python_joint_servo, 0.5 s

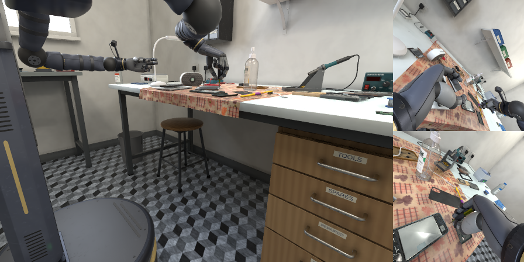R joints 46 22 -67 94 3 -106 102, 568 -144 832, 16 -9 -98, 66 -73 18, 3, tips 15 37 124, 24 55 126, 6 55 125, -10 43 56, -22 42 51. L joints -17 27 7 103 121 -36 -3, 472 231 904, 29 -96 0, -96 -29 0, 35, tips 15 -22 124, 24 -72 125, 6 -72 125, -10 -40 66, -22 -39 59. Torso joints 703. Base. Camera -69 -724 856, 63 72 -29, 75 -66 0
right.servo_j([0.798, 0.375, -1.173, 1.647, 0.047, -1.845, 1.777])
right.gripper.move(0.003)
right.move_thumb(0.015, 0.037, 0.124)
right.move_index(0.024, 0.055, 0.126)
right.move_middle(0.006, 0.055, 0.125)
right.move_ring(-0.010, 0.043, 0.056)
right.move_little(-0.022, 0.042, 0.051)
left.servo_j([-0.290, 0.478, 0.114, 1.801, 2.110, -0.626, -0.061])
left.gripper.move(0.035)
left.move_thumb(0.015, -0.022, 0.124)
left.move_index(0.024, -0.072, 0.125)
left.move_middle(0.006, -0.072, 0.125)
left.move_ring(-0.010, -0.040, 0.066)
left.move_little(-0.022, -0.039, 0.059)
torso.move(0.703)
base.move(0.000, 0.000, 0.000)

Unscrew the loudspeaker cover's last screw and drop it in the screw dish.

right.servo_j([0.709, 0.532, -1.215, 1.784, -0.093, -1.762, 1.916])
right.gripper.move(0.000)
right.move_thumb(0.016, 0.045, 0.121)
right.move_index(0.022, 0.050, 0.124)
right.move_middle(0.006, 0.051, 0.123)
left.move_thumb(0.016, -0.022, 0.124)
left.move_index(0.024, -0.071, 0.125)
left.move_little(-0.021, -0.039, 0.059)
